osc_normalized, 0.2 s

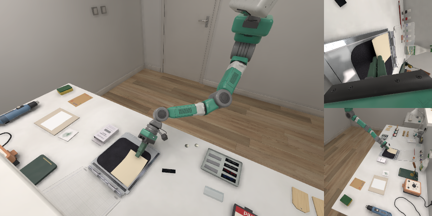R 747 -266 785, 83 -7 -56, 56 -4 83, 2. Base. Camera 1055 27 1422, -67 -37 -64, -50 87 2

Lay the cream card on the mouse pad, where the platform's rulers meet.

[0.000, 0.000, 0.000, 0.000, 0.000, 0.000, 0.75, 0.000, 0.000, 0.000]
